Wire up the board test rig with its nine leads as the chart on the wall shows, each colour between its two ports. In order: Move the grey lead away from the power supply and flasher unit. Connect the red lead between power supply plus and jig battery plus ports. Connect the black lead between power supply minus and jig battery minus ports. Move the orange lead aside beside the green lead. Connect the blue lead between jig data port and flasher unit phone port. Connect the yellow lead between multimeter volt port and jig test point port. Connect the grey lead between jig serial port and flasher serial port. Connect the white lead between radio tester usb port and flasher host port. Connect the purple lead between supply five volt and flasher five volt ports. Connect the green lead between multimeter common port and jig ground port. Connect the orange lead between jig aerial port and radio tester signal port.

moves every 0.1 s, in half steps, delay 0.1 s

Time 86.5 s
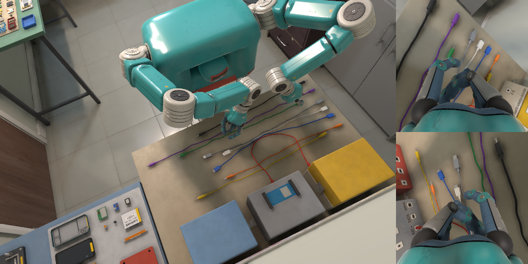C563 R500733364460582459558557558000t500524579i513500624m500495596r487500624e465659353 L577734402556582513580443520000t500476580i513500623m500505597r487500623e603650417

R465504531500530500500 L508504552500466500500
R460516538500528500500 L511516562500466500500
R453528543502528500500 L512528571500468500500
R458530540502524500500 L512532565500474500500e523522524
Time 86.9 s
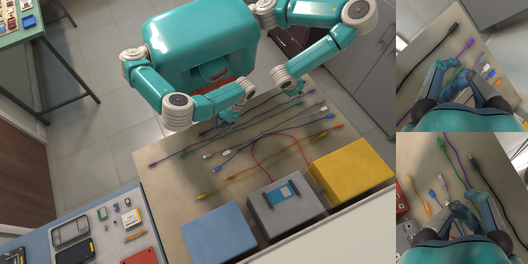C563 R491735372452582469569557543000t500524580i513500624m500495596r487500624e463662351 L579737414550582527572443540000t500476580i513500623m500505596r487500623e607652422

R465528533500518500500 L510530554500480500500e517518519
R474522524500512500500 L506524541500484500500
R481514517500508500500 L506516529500490500500
R490506511 L504506517500496500500
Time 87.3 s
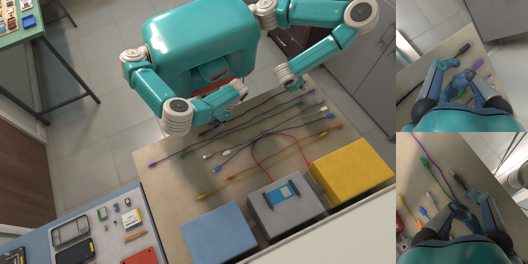C563 R483742379448582477575557533000t500524580i513500624m500495596r487500624e462666350 L581744427545582536563443552000t500476580i513500623m500505597r487500623e612657426

hold
hold
hold
hold
hold
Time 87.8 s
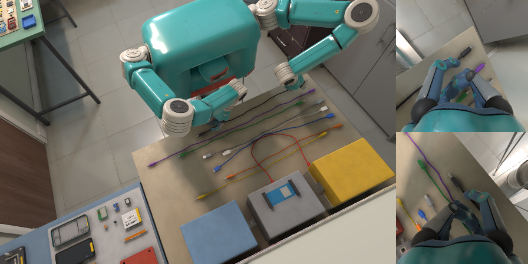C563 R482743380447582477575557532000t500524580i513500624m500495596r487500624e462667349 L581745429544582536563443552000t500476580i513500623m500505596r487500623e613658427

R488498496500498500500 L503502509e479462481
R477500494500494500500 L512504516500498500500e445418459
R467504491500492500500 L519502519500496500500e419398449
R461506490500490500500e479492489 L527502522500494500500e445434474
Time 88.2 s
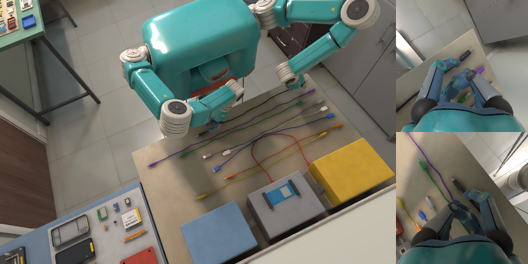C563 R479743379448582476574557534000t500524580i513500624m500495596r487500624e460667348 L583746431544582537563443553000t500476579i513500623m500505596r487500623e607649423

R469508491500492500500 L523506520e494486501
R484514496 L514514516500498500500e515516506
R490516499 L507516509e516524502
R494514499 L500514502e514526500
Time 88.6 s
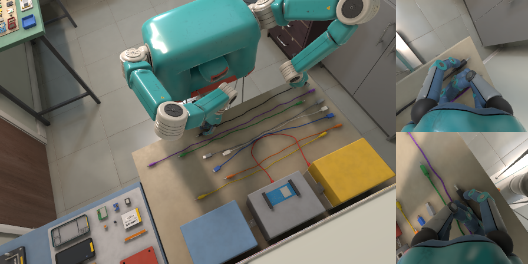C563 R473746377449582474573557537000t500524579i513500624m500495596r487500624e457667346 L587748435543582538561443555000t500476580i513500623m500505597r487500623e602642420

R500512502 L498512502e514524500
R502512502 L500512502e514524502
R500510502 L500510502e512520502
R500506502 L500508500e512516504
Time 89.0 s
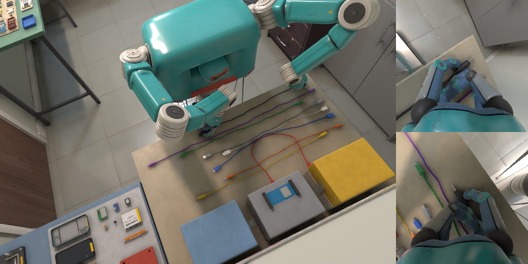C563 R473749377449582473573558537000t500524580i513500624m500495596r487500624e457669346 L587751435543582538561442554000t500476580i513500623m500505596r487500623e605648420

R500502500 L500508500i501500501r500500501e510514503
Rr499500500 Li502500502
Ri500500499r499500499 Li503500502r499500501
Rr498500499 Li504500503r499500502
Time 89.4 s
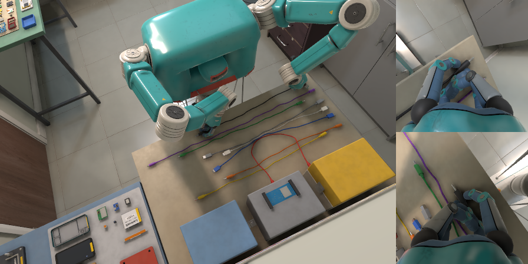C563 R473750377449582473573558537000t500524579i513500623m500495596r487500623e458670346 L587751435544581538561442554000t500476580i513500623m500505597r487500623e606649421

R502502500i501500499
Ri501500500 Li499500502r502500502
Ri501500501r499500501 Li485500491r515500491
Li485500491r515500491
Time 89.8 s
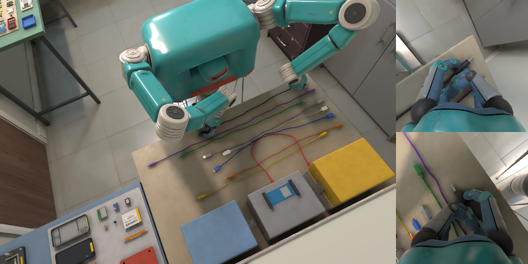C563 R473750377449582474573558537000t500524580i513500622m500495596r486500622e458670346 L587751435544581538561442554000t500476580i513500624m500505596r488500624e606649421

hold
Ri500500501r500500501 Li490500494r511500494
Ri500500502r500500502 Li490500495r510500495
hold
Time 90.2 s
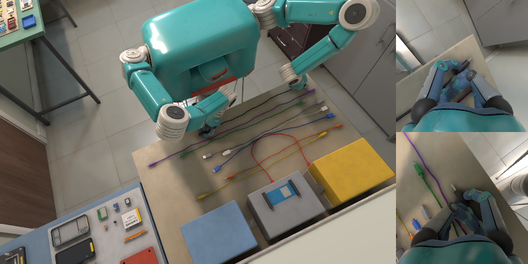C563 R473750377449582474573558537000t500524580i513500622m500495596r487500622e458670346 L587751434544581538561442554000t500476579i510500621m500505596r489500622e606649421

Rr501500502 Li491499496r509500496
Ri501500502r500500502 Li491499496
Ri501500501r499500501 Li491499496r508499497
Ri501500500r498500500 Li492499496r508499497
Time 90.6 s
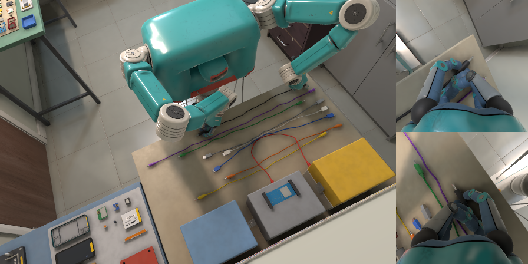C563 R473750377449582473573558537000t500524579i513500624m500495596r488500624e458670346 L587751434544581538561442555000t500476580i510500621m500505597r489500622e606649421

Li492499496r507499497
Li492499496r507499497
Ri500500499r499500499 Li492498496r506499498
Ri501500499r498500499 Li489500495r510500496
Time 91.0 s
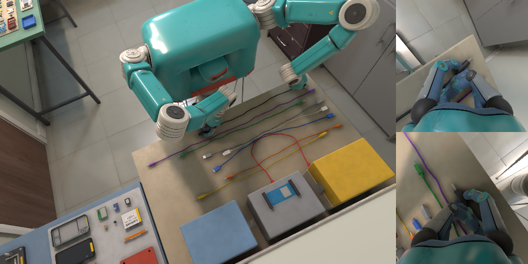C563 R473750377449582473573558537000t500524580i513500623m500495596r487500623e458670346 L587751434544581538561442555000t500476579i509500621m500505596r489500622e606649421

Li485500491r515500491
Rr498500500
Ri501500501r498500501
Ri501500502r498500503 Li486500491
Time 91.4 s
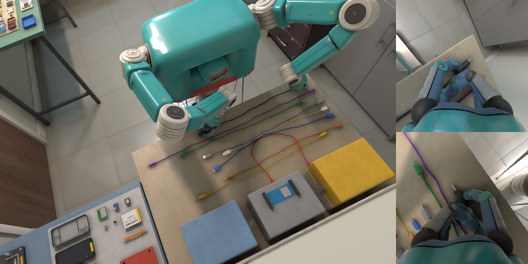C563 R473750377449582473573558537000t500524579i513500622m500495596r487500622e458670346 L587751434544581538561442554000t500476580i509500621m500505597r489500622e606649421

hold
hold
Ri500500501r499500500 Lr514500492
hold
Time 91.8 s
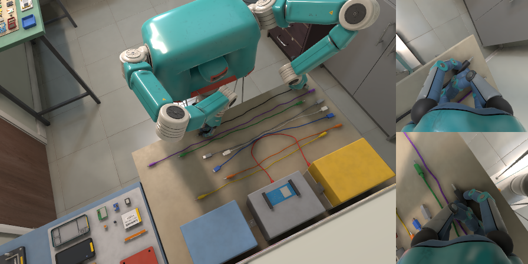C563 R473750377449582473573558537000t500524580i513500623m500495596r487500623e458670346 L587751434544582538561442555000t500476580i509500621m500505596r489500621e606649421

Rr498500500
Ri501500500r498500500
R500502500i502500500
Rr498500501
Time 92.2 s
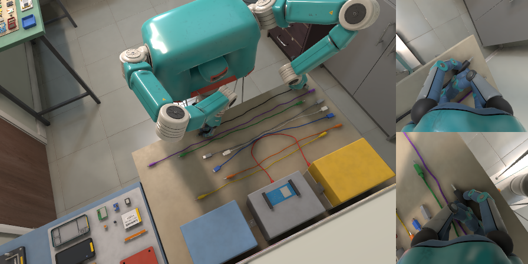C563 R473750377449582474573558537000t500524580i513500623m500495596r486500623e458670346 L587751435544581538561442555000t500476579i509500621m500505596r489500621e606649421

Ri503500501r499500502 Li487500492
Ri503500501
L498500502
R500504502i503500502r498500503 L498492502e508500511
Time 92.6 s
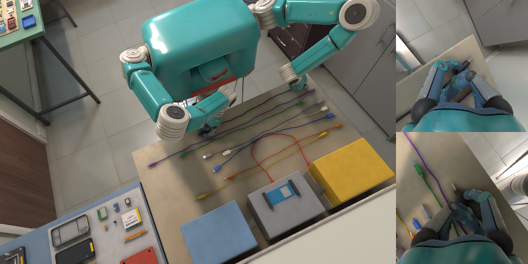C563 R473750377449582473573558537000t500524579i514500623m500495596r487500623e458670346 L587751435544582538561442555000t500476580i509500621m500505597r489500621e606649421

Ri502500502r497500503 L498484502e497484506
R498506502i499500500r499500500 L496476499e470456485
R498508502i498500500r497500500 L496476497e464454482
Ri498500499r495500499 Le481476491
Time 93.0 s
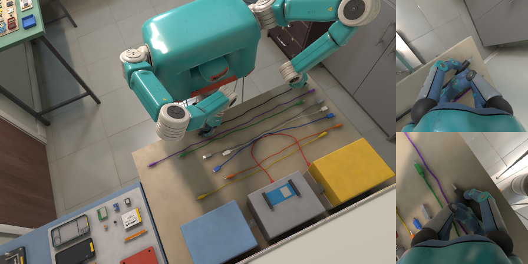C563 R473750377449582473573558537000t500524580i514500623m500495596r488500623e458670346 L587748434543582538561443555000t500476579i509500621m500505596r489500621e604645421

Ri498500500r495500499
hold
Ri497500501r499500501
Ri499500501r513500494
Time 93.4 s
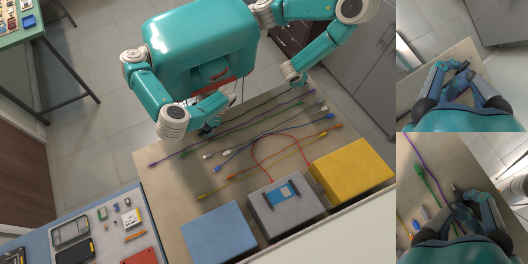C563 R473750377448581474572558537000t500524579i512500622m500495596r484500622e458670346 L586747434543582538561443555000t500476580i509500621m500505597r489500621e601642420

Ri488500496r515500492
Ri485500491
Rr507500495
Rr505500498
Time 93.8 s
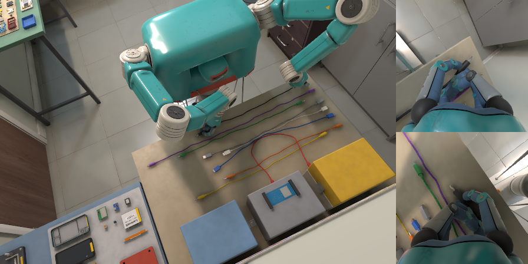C563 R473750378448582474572558537000t500524580i511500622m500495596r492500618e458670346 L586747434543582538561443555000t500476580i509500621m500505596r489500621e601642420

Ri488500493r506500497
Ri489501495
Ri490501495
Ri491501495
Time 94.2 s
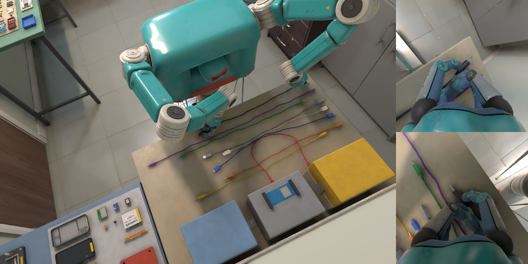C563 R473750377449582474573558537000t500524580i509500621m500495596r490500619e458670346 L586747434543582538561443555000t500476579i509500621m500505596r489500621e601642420

Ri491501495
Ri491501495
Ri491501496 L500498500
Ri489500495r509500496
Ri485500491r514500491
hold
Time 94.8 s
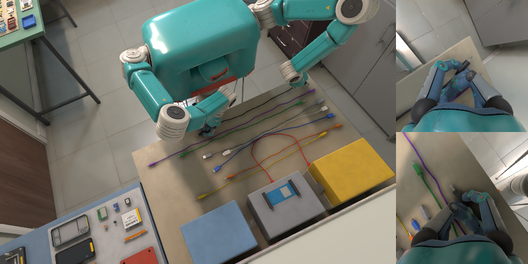C563 R473750377449582474573558537000t500524580i510500621m500495596r490500619e458670346 L587747434543582538561443555000t500476580i509500621m500505597r489500621e601642420

hold
hold
Rr512500492
hold
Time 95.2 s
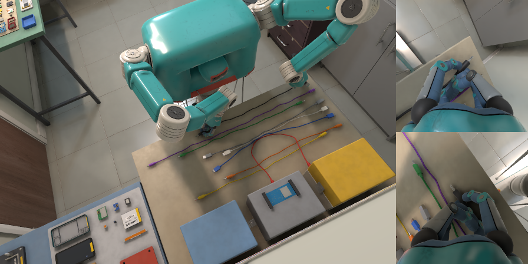C563 R473750377449582474573558537000t500524580i510500621m500495596r491500618e458670346 L587747434543582538561443555000t500476579i509500621m500505596r489500621e601642420

hold
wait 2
R500494498
R500484498
R502476502
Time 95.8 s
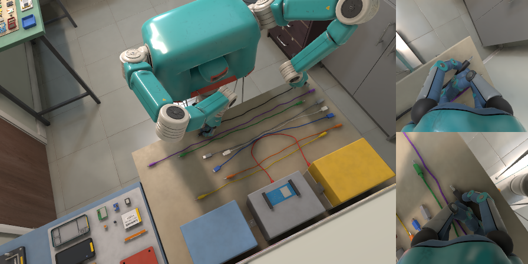C563 R473750377449582474573558537000t500524580i510500621m500495596r491500618e458670346 L587747434543582538561443554000t500476580i509500621m500505596r489500621e601642420

R503472505
R502480502
hold
hold
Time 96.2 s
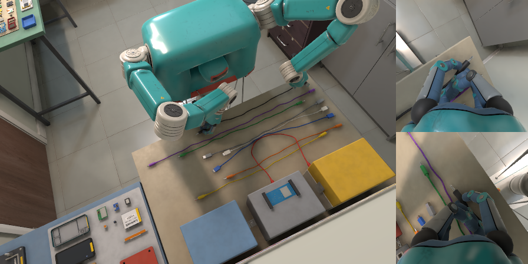C563 R473746377449582474573557537000t500524580i510500621m500495596r491500618e457667346 L587747434543582538561443555000t500476579i509500621m500505596r489500621e601642420

hold
R505476505500494500500 L491498491500506500500e483496481
R511454508500490500500 L485498480500516500500e467492465
R511450508500486500500 L485496467500526500500e474500470
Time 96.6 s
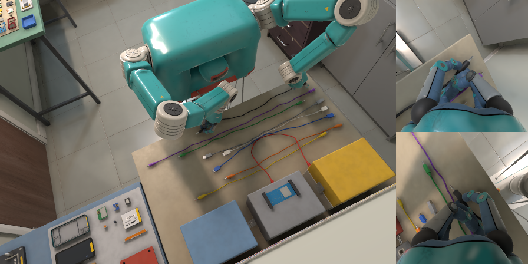C563 R474742378450582472572557540000t500524579i510500621m500495596r491500618e457666347 L586747432544582537563443552000t500476580i509500621m500505597r489500621e600642419

R511454508500484500500 L492496458500532500500e490510484
R511458508500484500500 L497498451500536500500e503514492
R512464504500484500500 L497496451500536500500e505516495
R518472499500480500500 L499494455500536500500e508514499
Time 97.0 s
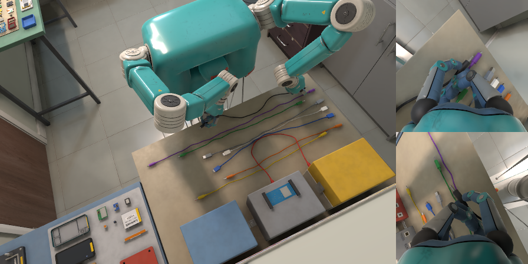C563 R477733379454582467567557548000t500524580i510500621m500495596r491500618e458659349 L584747422552582525574443535000t500476579i509500621m500505596r489500621e597643414

R527480494500474500500 L502494462500536500500e512514504
R536488489500470500500 L503494466498534500500e515514508
R541492486498468500500 L503492468498536500500e520514513
R541492484498468500500 L503492468500536500500e520512515
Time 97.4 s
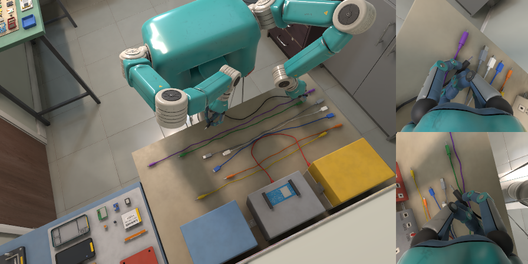C563 R484730377461582458555557561000t500524579i510500621m500495596r491500618e460655351 L585746413557582510581443514000t500476580i509500621m500505597r489500621e599646415

R541492486500466500500 L503492468500534500500e518512515
R541492486500466500500 L503490468500536500500e521512519
R541492484498468500500 L503490468500536500500e523510522
R541492484498466500500 L505492468500536500500e515506519
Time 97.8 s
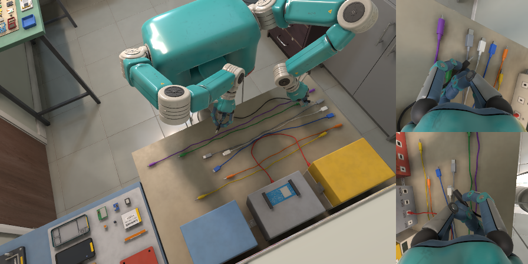C563 R493728373473582449538557573000t500524580i510500621m500495596r491500618e462654353 L586745405557582494582443491000t500476580i509500621m500505596r489500621e604648419

R541492484500466500500 L504492470498534500500e515504520
R541492484500466498500 L503490468498536500500e518506525
R543494482500468498500 L503490466500536500500e516502525
R550496475500468500500 L500486458500534500500e506490517
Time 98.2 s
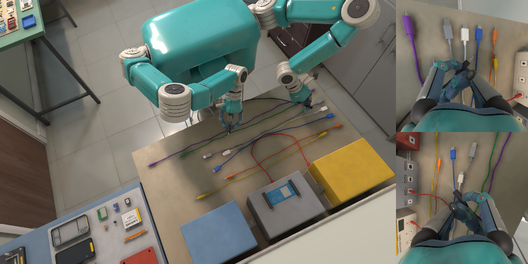C563 R503727369487582444518557580000t500524580i510500621m500495596r491500618e463653354 L587744398553582478576443469000t500476579i509500621m500505596r489500621e608649424

R558500466500468500500 L496482447500536500500e497482510
R567504456500468500500 L491476438500536500500
R575506449500468500500 L486472431500534500500
R577506447500468498500 L485470427500534500500
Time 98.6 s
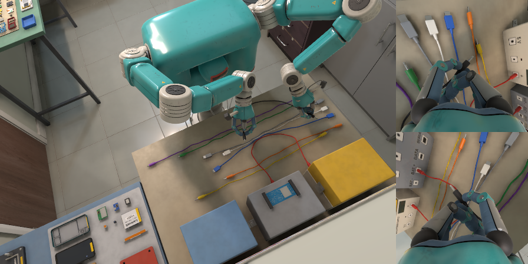C563 R518728360500582443498557582000t500524579i510500621m500495596r491500618e463654354 L586740385545582465565443450000t500476580i509500621m500505597r489500621e608646427

R579508447500468498500 L485470425500536500500
R577508447500470500500 L487472425502536502500
R575512443500472500500 L489478424502534502500e500502498
R564528437500478500500 L501504423500524500500e501524482
